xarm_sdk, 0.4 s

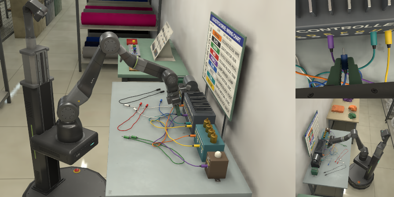R 584 325 75, 25 16 -95, 54 -84 0, 12. Base. Camera 1137 -1179 921, -40 81 -43, 88 47 5
arm.set_servo_cartesian([584.2, 324.8, 75.1, 179.9, -17.3, 32.8])
arm.set_gripper_position(89)
base.move(0.0, 0.0, 0.0)

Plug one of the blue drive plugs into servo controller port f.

arm.set_servo_cartesian([602.9, 333.3, 55.8, 180.0, -17.3, 32.3])
arm.set_gripper_position(0)
base.move(0.1, 0.0, 0.0)
